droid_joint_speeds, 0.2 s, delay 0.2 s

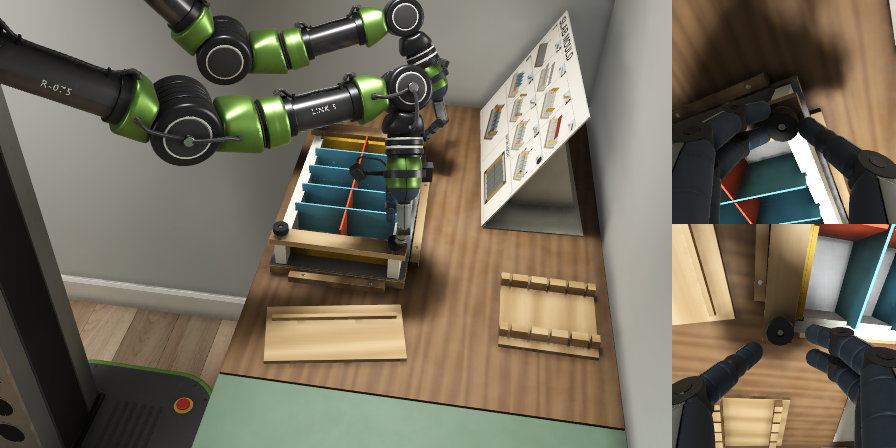R joints -29 49 45 -35 -103 -78, 662 46 989, -2 7 -100, -21 98 7, 36, tips 0 -27 145, 12 26 147, -12 26 147. L joints 20 31 72 26 -78 132, 663 395 959, -6 3 -100, 89 -46 -7, 22, tips 0 20 145, 12 -20 147, -12 -18 146. Torso joints 712. Base. Camera 737 -955 1833, -14 75 -64, 98 18 0

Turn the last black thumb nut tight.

[0.00, 0.00, -0.01, 0.00, 0.00, 0.00, 0.71, 0.000, 0.000, 0.000, 0.000, 0.000, 0.000, 0.000, 0.000, 0.000, 0.00, 0.02, -0.03, 0.02, -0.03, -0.06, 0.99, 0.000, -0.025, -0.016, 0.000, 0.024, -0.014, 0.000, 0.025, -0.014, 0.000, 0.000, 0.000, 0.00]
